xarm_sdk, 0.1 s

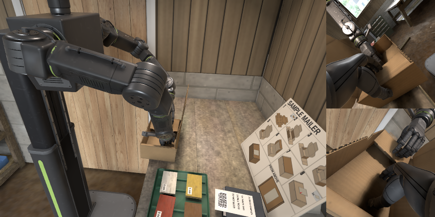R 399 40 834, 1 0 -100, 7 100 0, 59, tips 13 3 104, 16 74 105, 3 76 105, -11 77 102, -23 78 91. L 388 173 883, 6 -18 -98, -3 98 -18, 54, tips 13 -6 105, 18 -71 105, 3 -73 105, -10 -73 102, -23 -71 91. Base. Camera 465 -686 1440, -9 87 -48, 99 11 2
right.set_servo_cartesian([398.6, 39.7, 834.3, 179.7, 0.3, 175.8])
right.set_gripper_position(621)
right.move_thumb(12.6, 3.4, 104.2)
right.move_index(16.3, 73.9, 105.1)
right.move_middle(3.2, 75.8, 104.5)
right.move_ring(-10.5, 76.9, 102.1)
right.move_little(-23.2, 78.0, 90.6)
left.set_servo_cartesian([388.4, 173.0, 883.2, -169.6, 2.8, -177.8])
left.set_gripper_position(568)
left.move_thumb(13.0, -5.6, 104.7)
left.move_index(17.6, -71.1, 105.1)
left.move_middle(3.3, -73.2, 105.2)
left.move_ring(-10.1, -73.2, 102.4)
left.move_little(-23.1, -71.4, 91.4)
base.move(0.0, 0.0, 0.0)

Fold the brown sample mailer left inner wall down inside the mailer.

right.set_servo_cartesian([397.2, 38.1, 826.0, 180.0, 0.2, 176.1])
right.set_gripper_position(638)
right.move_thumb(12.3, 2.7, 104.4)
right.move_index(17.4, 75.8, 105.4)
right.move_middle(3.3, 76.3, 104.8)
right.move_ring(-10.5, 77.6, 101.8)
right.move_little(-23.1, 78.9, 89.9)
left.set_servo_cartesian([386.5, 171.8, 873.3, -177.0, 1.4, -179.4])
left.set_gripper_position(384)
left.move_thumb(13.0, -10.3, 104.7)
left.move_index(17.6, -67.8, 105.1)
left.move_middle(3.3, -70.7, 105.2)
left.move_ring(-10.1, -68.5, 102.4)
left.move_little(-23.1, -70.3, 91.4)
